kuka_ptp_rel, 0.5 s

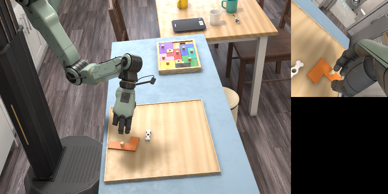R joints 27 21 99 -40 -108 44, 484 -344 891, -22 2 -97, -4 -100 -1, 22, tips 19 36 149, 31 76 150, 8 77 150, -13 48 80. Torso joints 640. Base. Camera 747 -1364 1848, -13 78 -61, 99 9 -9

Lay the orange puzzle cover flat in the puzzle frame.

PTP_REL {A1 3.79, A2 0.08, A3 -5.54, A4 0.85, A5 3.85, A6 5.21}
GRIP(21.8)
